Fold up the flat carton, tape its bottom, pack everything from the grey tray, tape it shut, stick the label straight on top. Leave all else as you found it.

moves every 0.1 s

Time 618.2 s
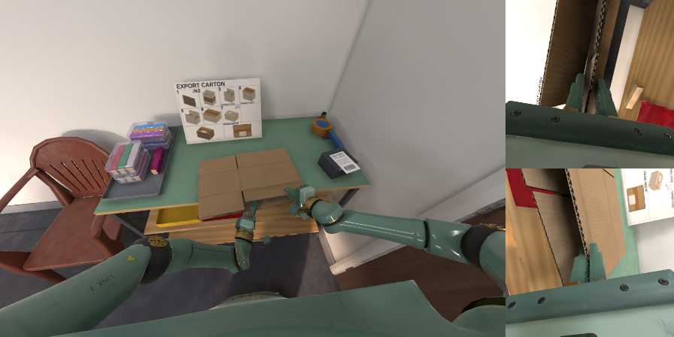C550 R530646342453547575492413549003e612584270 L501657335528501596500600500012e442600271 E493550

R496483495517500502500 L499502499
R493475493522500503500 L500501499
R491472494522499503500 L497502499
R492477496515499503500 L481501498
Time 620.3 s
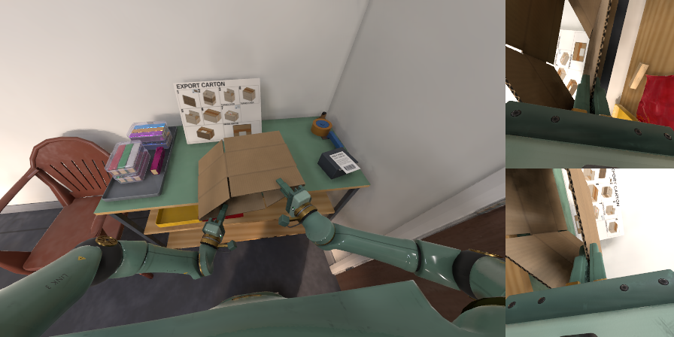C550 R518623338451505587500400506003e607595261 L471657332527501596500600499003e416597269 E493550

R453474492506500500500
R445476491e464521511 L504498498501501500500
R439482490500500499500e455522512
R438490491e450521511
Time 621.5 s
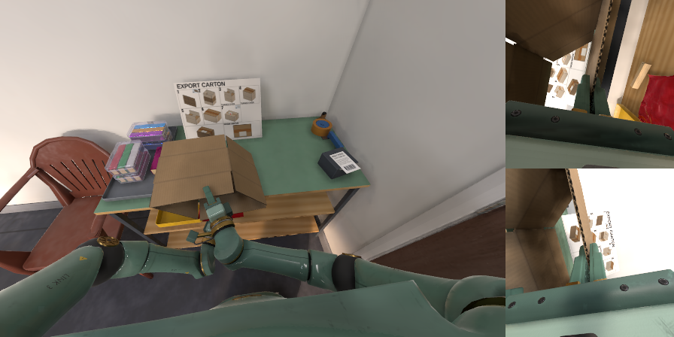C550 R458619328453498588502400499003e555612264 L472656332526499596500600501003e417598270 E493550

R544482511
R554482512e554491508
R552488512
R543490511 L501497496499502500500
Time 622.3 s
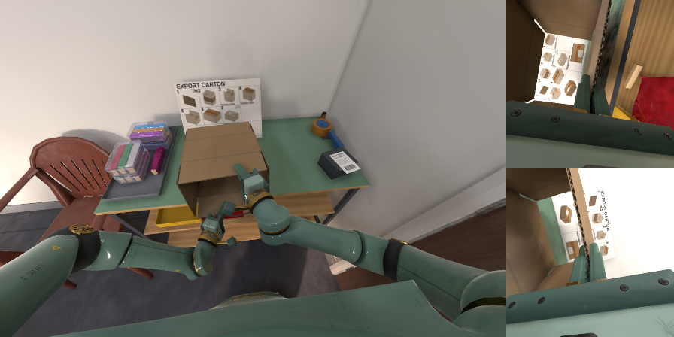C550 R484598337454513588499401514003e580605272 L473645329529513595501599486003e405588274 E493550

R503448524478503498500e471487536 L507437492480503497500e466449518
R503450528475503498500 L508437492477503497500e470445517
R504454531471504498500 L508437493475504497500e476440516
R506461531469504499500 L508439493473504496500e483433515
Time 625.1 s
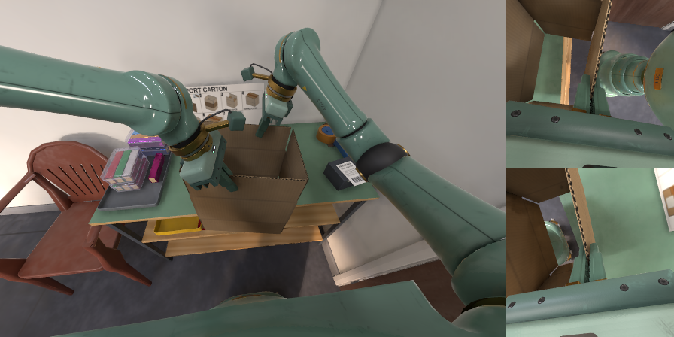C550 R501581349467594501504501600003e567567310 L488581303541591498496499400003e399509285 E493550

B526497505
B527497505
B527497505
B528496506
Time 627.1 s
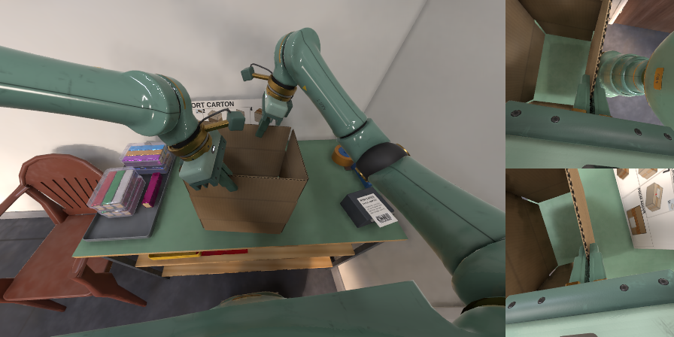C550 R501581349467594501504501600003e567567310 L488581303542591498496500400003e398509285 E493550

hold
hold
R506508498500500500500 L506509498
R512517498 L510518498501500499500
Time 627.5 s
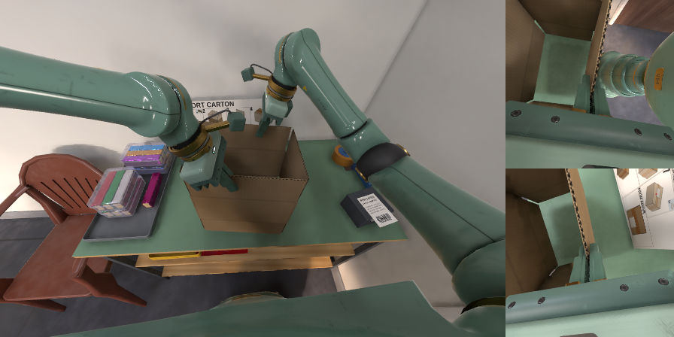C550 R502582349467595501503501600003e568568309 L489582303542591498496500400003e399510285 E493550

R510514499 L509515498500500500500
R504505500500500501533 L504505499500500502533
hold
hold
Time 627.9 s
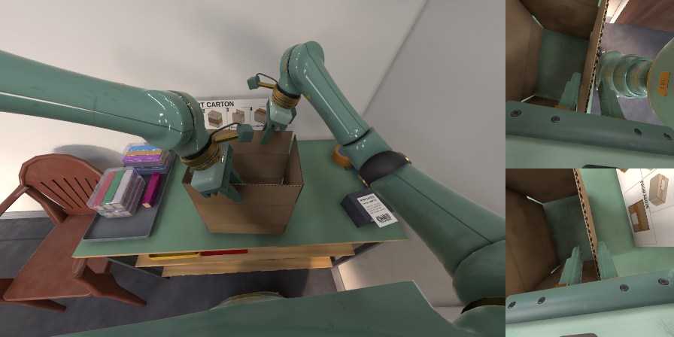C550 R504586349466594500503501600036e569571307 L491586302541591499496500400036e402511288 E493550

hold
R501497500 L500498500
R500480499 L500488500
R500462498500501500540 L500477500
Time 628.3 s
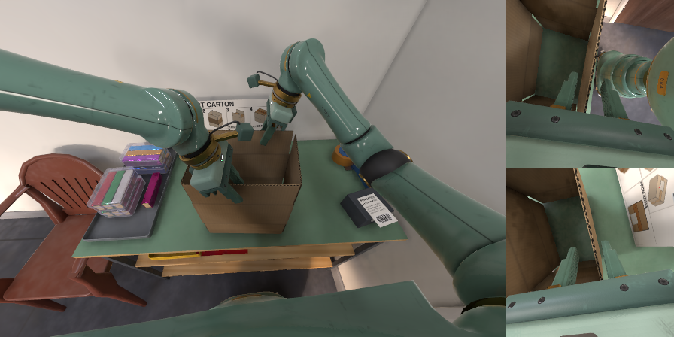C550 R504583349466594500503501600036e570569308 L491584302541591498496500400036e402510287 E493550

R504453494498508501540e511462512 L500467499
R510456489494515501540e518464507 L498463500500500500534
R515470482490523502536e527474501 L490467506500500498500
R519485478488528502500e533484495 L479476513499500497500
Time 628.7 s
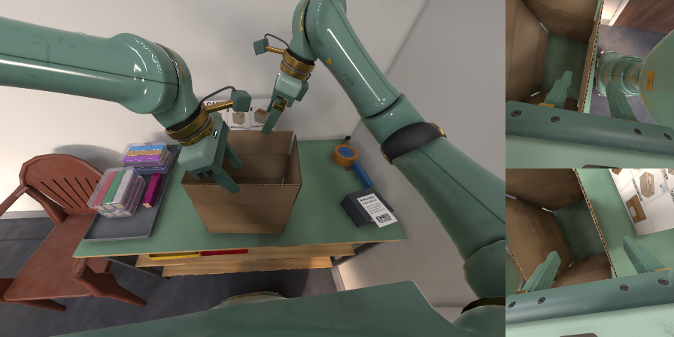C550 R508566345466594500523508597110e577555311 L489571303542591499496501400068e398505283 E493550

R520495476487530502500e535491491 L470488518499500496500
R520495476487531502500e536490488 L466496521500500496500
R520495475486532502500e534490487 L465501521500500496500
R520495475486531502500 L465501521500500496500
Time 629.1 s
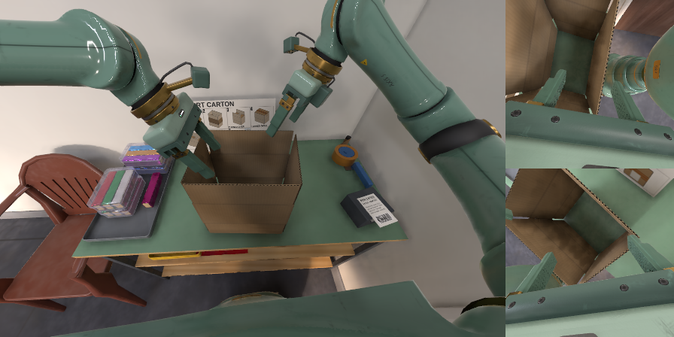C550 R516564335463593500562525574110e592551307 L476568312547588498496500400070e387511277 E493550

R521496476486531503500 L465500521500500496500
R521495476487531503500 L465500522500500496500
R521495476487531502500 L466501521500500496500
R520496476486531502500 L466501520500500496500
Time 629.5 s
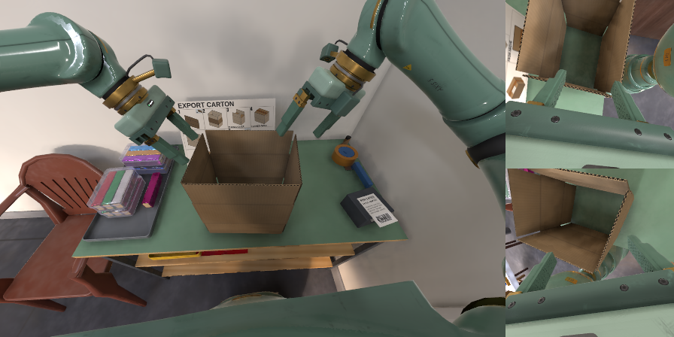C550 R525562325460592500586537534110e606546299 L461568321553585498496500400070e380519272 E493550

R519496478487529502500e525492479 L471500517500500497500e493506494
R516496481489525502500 L478500514500500498500
R510498488493515501500 L488500508
R504500495
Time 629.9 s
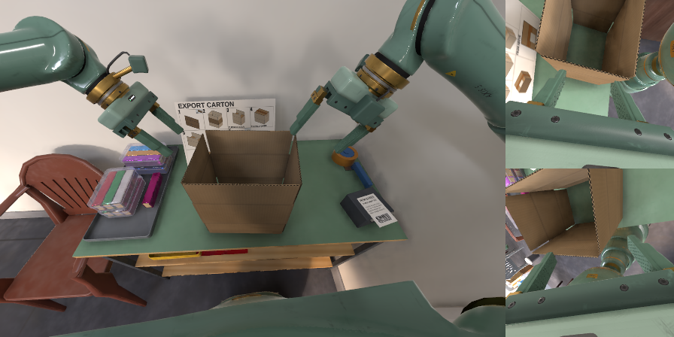C550 R531561318458591501591542497110e614543292 L452568327556583497495500400070e377521271 E493550

hold
R500500500500500500500
hold
hold
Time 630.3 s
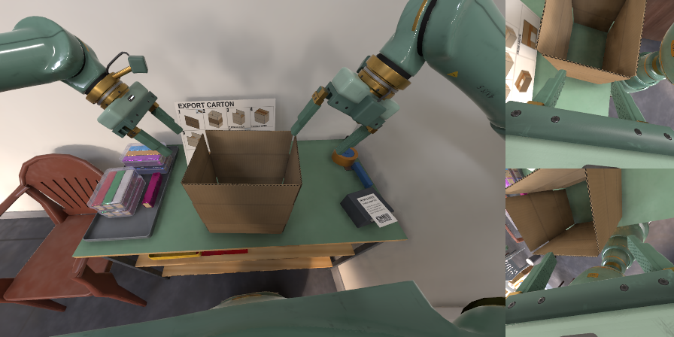C550 R532561318458591501591542496110e615543291 L452568327556583498496500400070e377521270 E493550

hold
R491512507501499500500 L495513503500498499500
R483527513501498500500 L491528505500497498500
R482540511 L494540505
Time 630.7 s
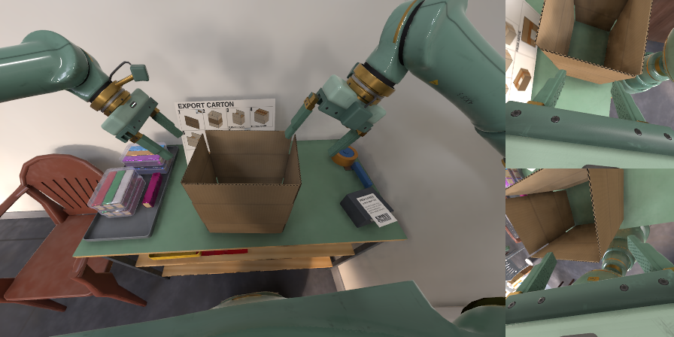C550 R528567321458591501591542498110e612547294 L450574328557582499498500400070e376525270 E493550

R486541505501499500500 L503540502500499499500
R483528501 L516527499
R476511500 L525511498e510499512
R470503500500500501500e477507517 L527504499
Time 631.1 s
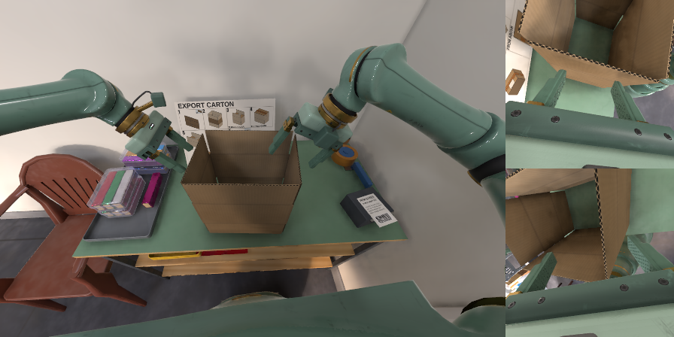C550 R520578322458591501591542499110e607554297 L455586329558582499499500400070e378530274 E493550

R469504500e475508517 L527505500
R470507500e475510515 L527510500
R471510500 L526513500
R471514499 L523518499
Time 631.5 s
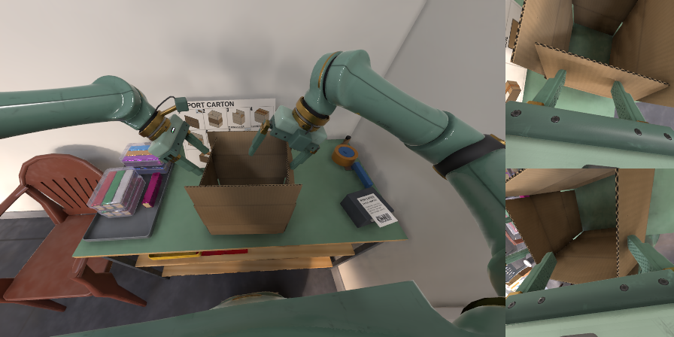C550 R508581322458591501591542499110e596557303 L466589329558582499498500400070e384530279 E493550

R473517499500500500500 L519521499
R480518500500500497500 L512519500
R486518500500500494500 L505516500
R490518500500500493500 L502513500
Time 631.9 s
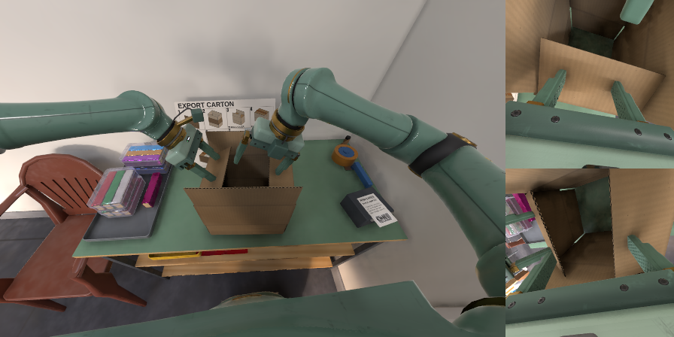C550 R500587322463593501593537499110e588559307 L472595328558581498499499400070e387533283 E493550

R491519500499500493500 L501515500
R491519500499500492500 L501516501
R491519500500500491500 L501517501
R493519501500500489500 L501514500
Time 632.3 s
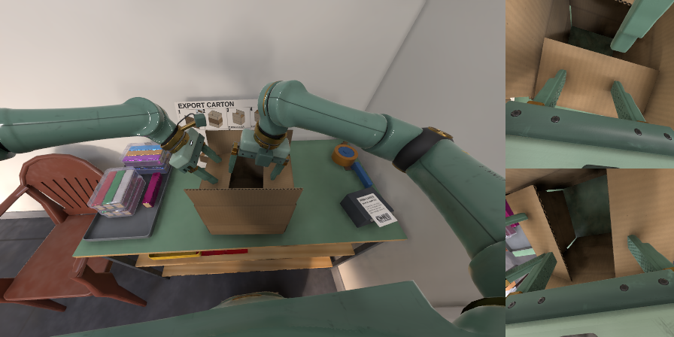C550 R496595322476597500597524499110e580558310 L472598329558581498499499400070e388535284 E493550

R495518501500500486500
R496518501500500485500 L500509499
R496518501500500486500e474497505 L499505500501500501460
R497512502500500492500 L497486502501501501460
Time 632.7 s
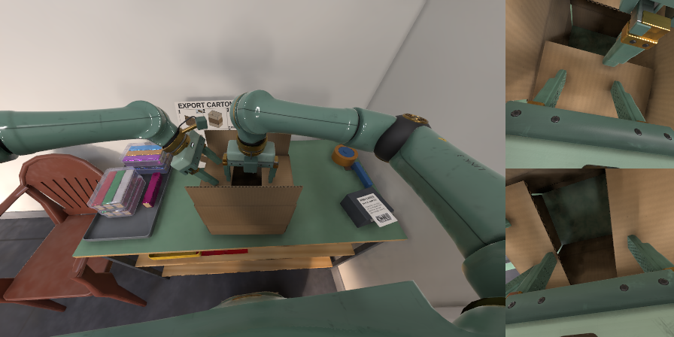C550 R495602322498600500600502499110e568554314 L472600329558582499499499400066e388536284 E493550

R499505501 L495463506501500500460e497479496
L493445508500500500465e498471495
L492440511500500500500e501470496
L493444523503500500500
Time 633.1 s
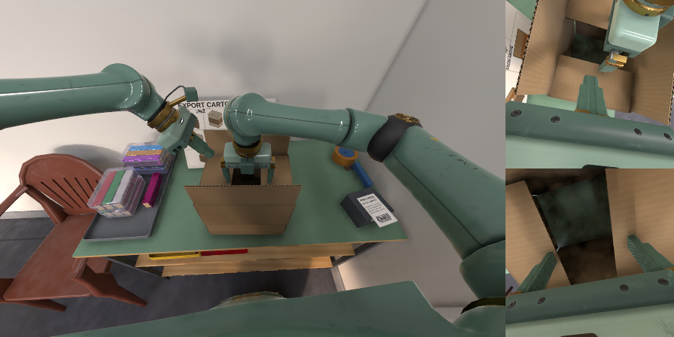C550 R495603322501600500600499499110e567554314 L470581332558582500499500400000e387525282 E493550

L495454537506500500500
L499472552508500500500
L502493560510500500500e529506522
L503516555510500500500e528516522
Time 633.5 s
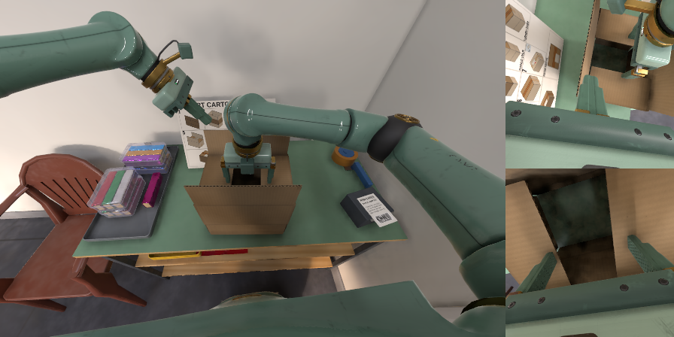C550 R495603322501600500600499499110e567554314 L469568351558581508499510401000e396523288 E493550

L502531541508500500500e520521515
L501535510502499500500
L500530482495499500500
L499521465491499500500
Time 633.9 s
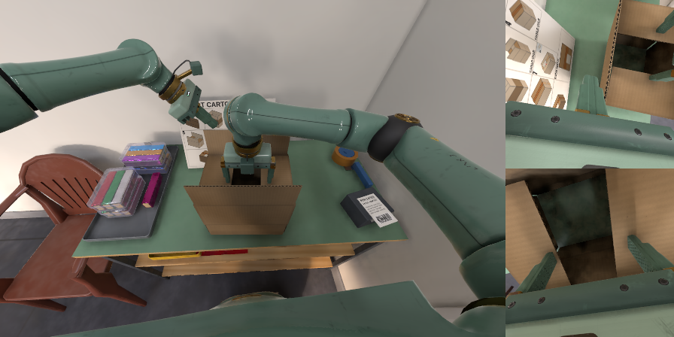C550 R495602322500600500600500499110e567554313 L470580357558581510499513401000e399530291 E493550

L499515462490500500500
L500517467491501500500
L500527473493501501500
L499536482e495512498
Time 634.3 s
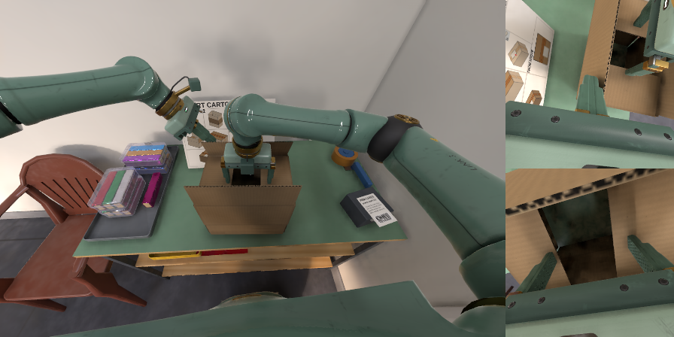C550 R494603322500600500600500499110e567554314 L469586345558582501499502400000e393532288 E493550

L500535491e498514500
L500535495e501517502
R500498500500500500490 L500534497e502516502
R500480498 L500524499
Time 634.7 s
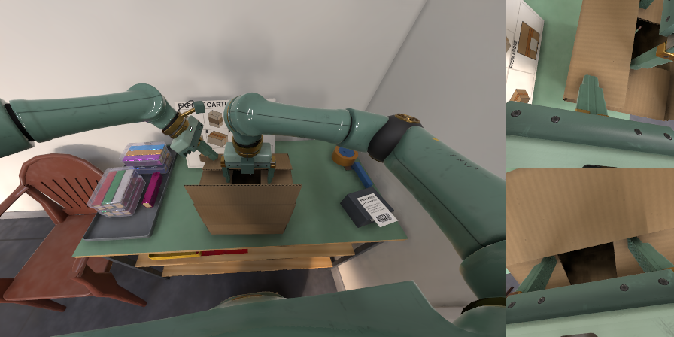C550 R494602322500600500600500498103e567554314 L470598341558581499499500400000e393537288 E493550

R501460497
R501442497500500501500
R500437493500500501460e500452502
R497442478499500500460e498453499
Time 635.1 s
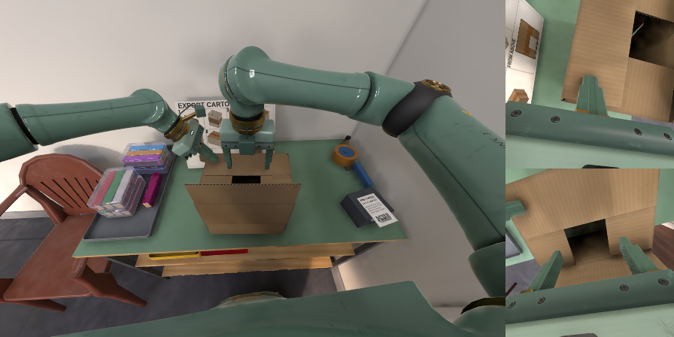C550 R495582321500600501600500498071e567537316 L469600342558581500499501400000e393537288 E493550

R494454461499499500460e495457497
R491476446499499500470e491472498
R490499442e485489500
R491526461e486513503
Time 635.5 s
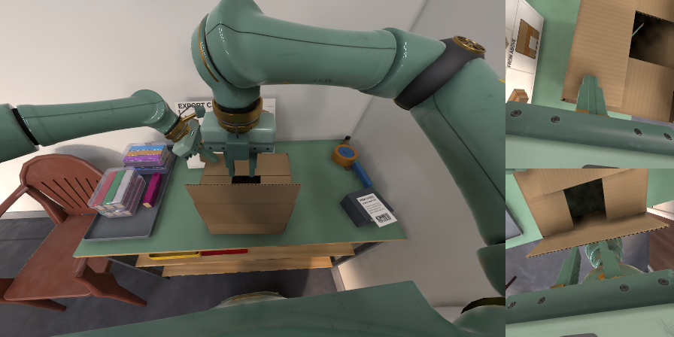C550 R492571301500600501600500499030e563525315 L469600342558581500499501400000e393537288 E493550

R493541489e492531504
R496536516
R499519534
R501515538
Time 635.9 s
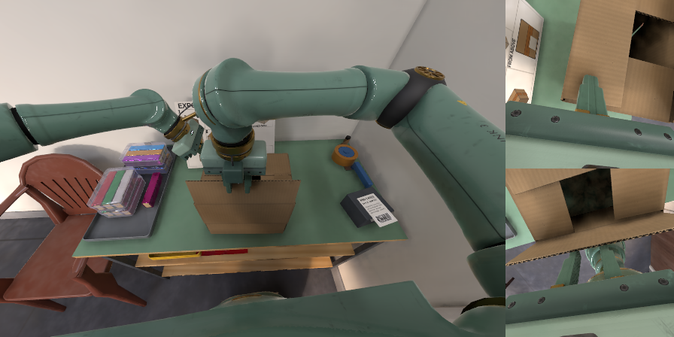C550 R490584304500600500600500499030e561536316 L470600342558581500499501400000e393537288 E493550

R501519534501501500500
R501525525e502525499
R500530517e501529498
R501533509 L497507499
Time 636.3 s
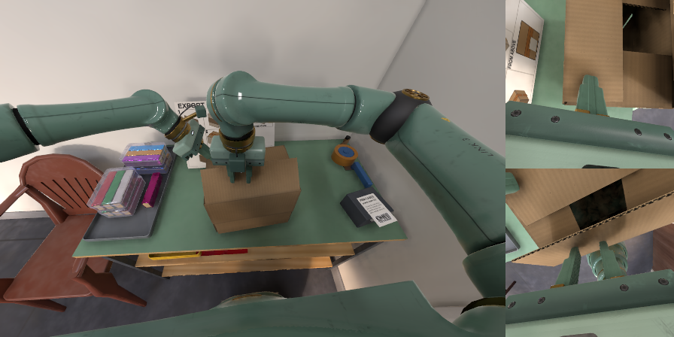C550 R490592315499600500600501499030e563545316 L470600342558581500499501400000e393537288 E493550

R501532504
R501523501
hold
hold
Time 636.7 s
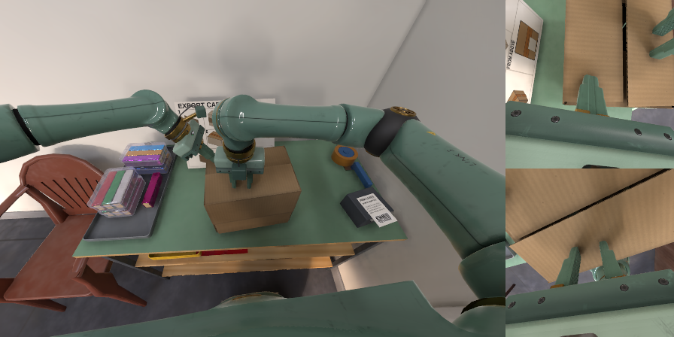C550 R490600316499600501600501499031e563551315 L470600341559581500499501400000e393538288 E493550

R500503498
R500500497 L497505501
R500488491 L497493504
R500472486499500499520 L496479508499500501540
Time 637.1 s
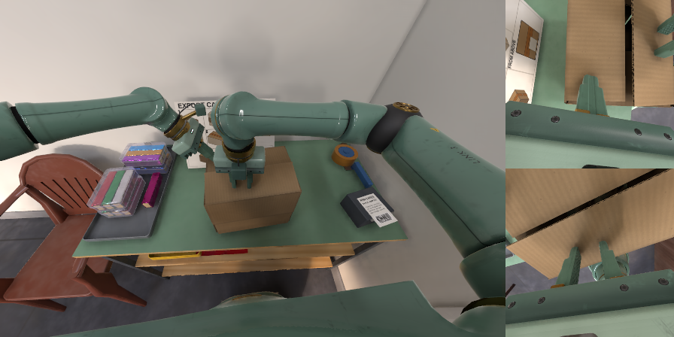C550 R490597314500600501600500498032e563549315 L470597342558581499499500400000e393537288 E493550

R502453485e500463503 L495462512500500501540
R507442490499499500510e506456501 L494453510500500501540
R524446504500499500500e522460497 L492445498500500500540
R540459518501500500500e538472493 L490445484500500500540
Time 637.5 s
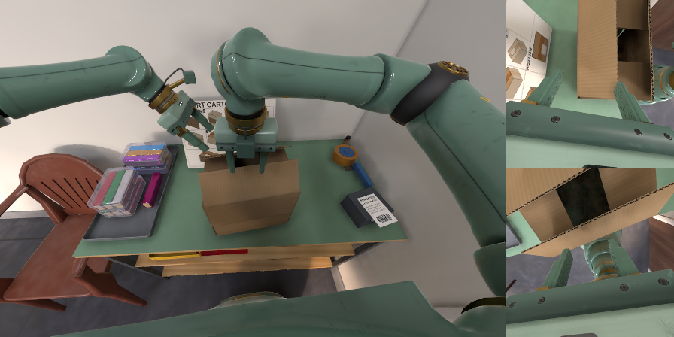C550 R497576314500600501600500499057e567533315 L467578344558582499499500400091e393528287 E493550

R552475529502500500500e548489490 L491454472500500500521
R559489533502500500500e551504487 L494468467
R561496535502500499500 L497484477
R562497536502500499500 L499494491
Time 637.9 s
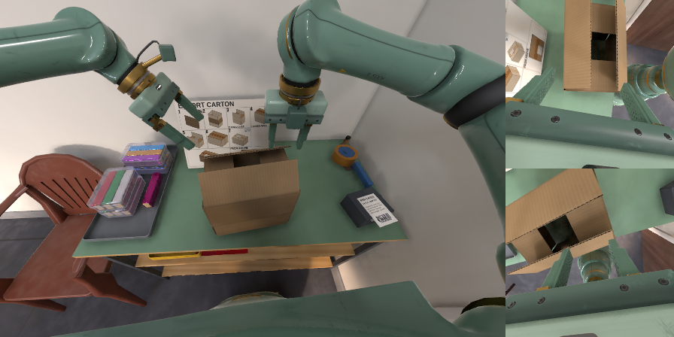C550 R520571328500600504600500499057e588532310 L464566334558582500499500400100e386520279 E493550

R562499536503499499500
R562502536503499499500e536515480
R561511533503500499500e532522480
R559521530503500499500
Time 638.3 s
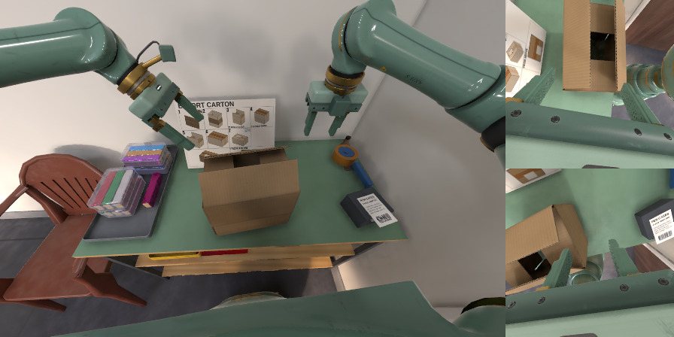C550 R545574342499600507600501500057e603538301 L464566334558582499499500400100e386520279 E493550

R557533528503500499500
R553540524503500499500
R550544521504500499500
R550546521504500499500
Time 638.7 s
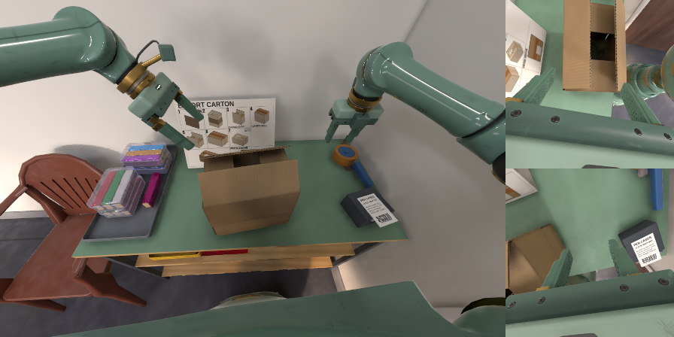C550 R566591352500599511600500500057e612549293 L464566333558582499499500400100e386520279 E493550

R550547521504500500500
R550547521504500500500
R549545521505499499500
R550545522507499499500
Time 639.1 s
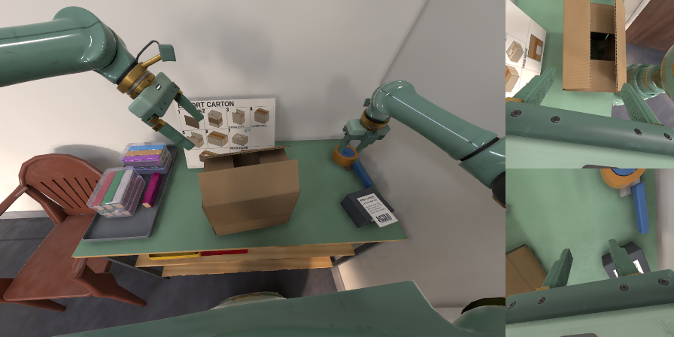C550 R586611361499599515600501501057e616558286 L464566333558582499499500400100e385520279 E493550

R551545522510499499500
R551544523513499500500
R551543523516498500500
R551542523517498499500
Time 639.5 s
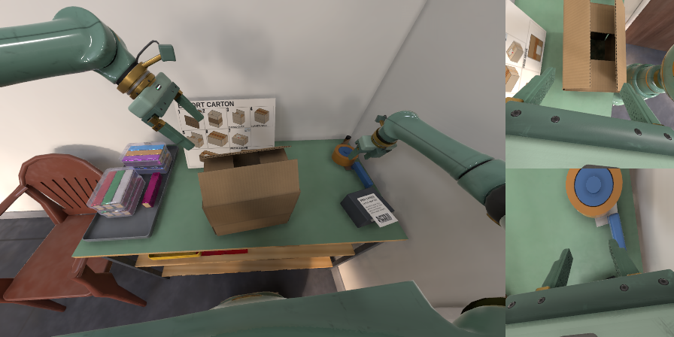C550 R607630371498595532600501503057e616565282 L464566333558582499499500400100e385520279 E493550

R546536520517498499500
R539531517515499499500
R524517510510500499500
R509506505
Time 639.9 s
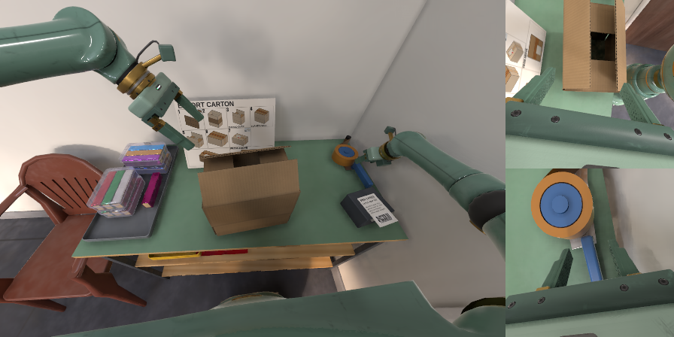C550 R620640376498589546600500505057e613571281 L464566333558582499499500400100e385520279 E493550

L500499499
R499499500
hold
hold
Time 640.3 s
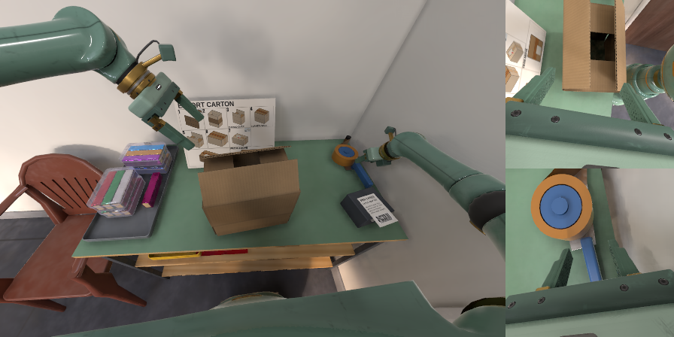C550 R620640377498588547600500504057e613572281 L464566333558582499499500400100e386520279 E493550

R494516498500499500500
R489531497
R490535499
R495529502
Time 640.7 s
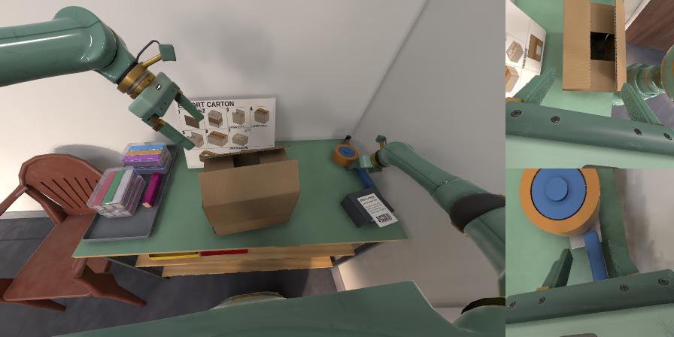C550 R617652376498588547600500505057e609576283 L464566333558582499499500400100e386520279 E493550

R498516501
R500505500500500500460
R501500499500500500460
R500499500500500500460
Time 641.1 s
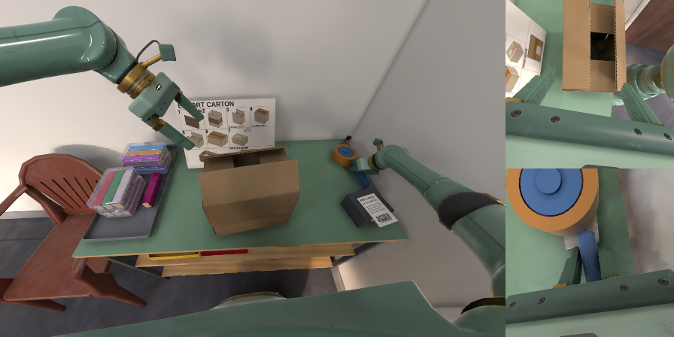C550 R617655377497588547600500505022e606578285 L464566333558582499499500400100e386520279 E493550

R499499500500500500475
R497498500
R487493502500503500500
R475488505501507500500
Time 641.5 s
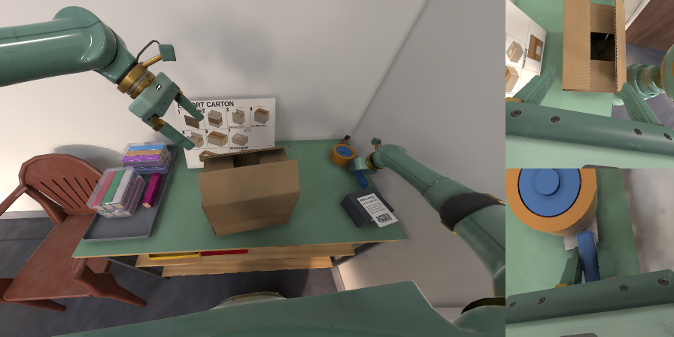C550 R613653377499589546600500502022e606578284 L464566333558582499499500400100e385520279 E493550

R461488508501511500500
R455493508502512501500
R462502507502510501500
R475509504501506501500
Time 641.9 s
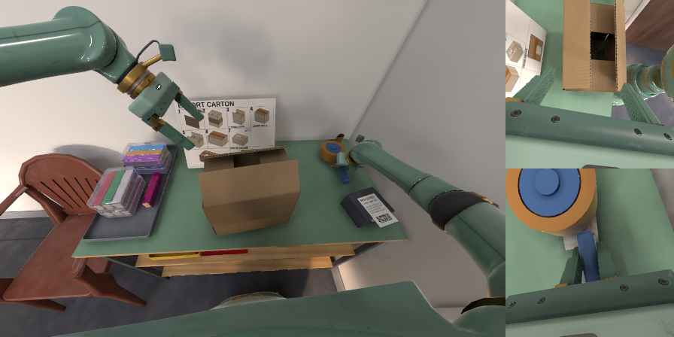C550 R598653380507589546599499486022e603579286 L464566333558582499499500400100e386520279 E493550

R488507502501503501500
hold
R500499499
R500499499
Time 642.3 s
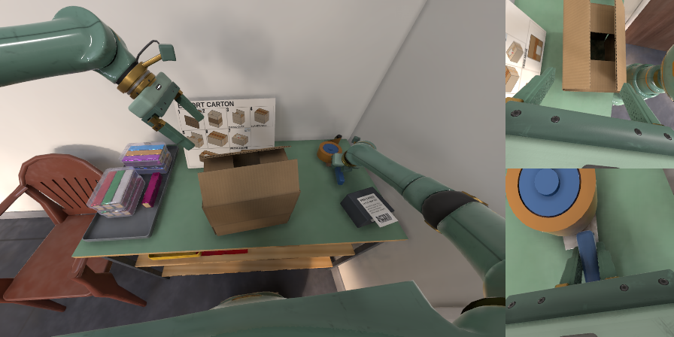C550 R596654380507588546599500485022e601581287 L464566333558582499499500400100e386520279 E493550

R500500500501500500514
hold
hold
R500500499
R500500499501500499500
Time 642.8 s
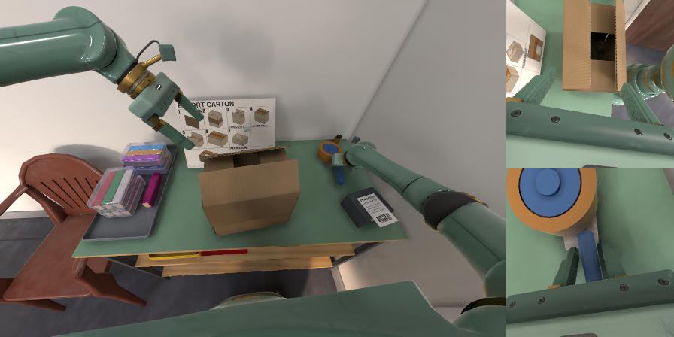C550 R596654380507588547599500485036e601581287 L464566333558582499499500400100e386520279 E493550

R501500502510500498500
R502499505521500496500
R501499505526500496500
R500498504525499496500
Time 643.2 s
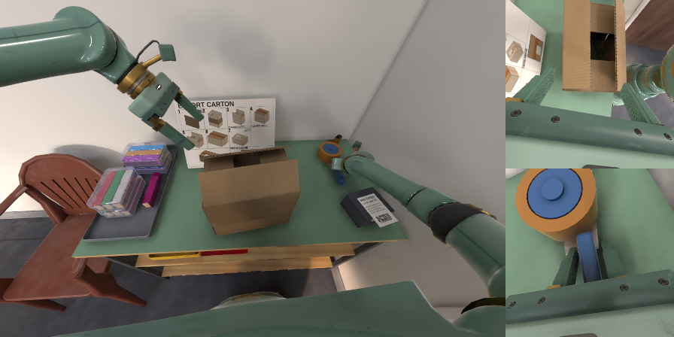C550 R597654382511574566599499484036e604585280 L464566333558582499499500400100e386520279 E493550

R498498502516499498500
R499499500507499499464
hold
hold
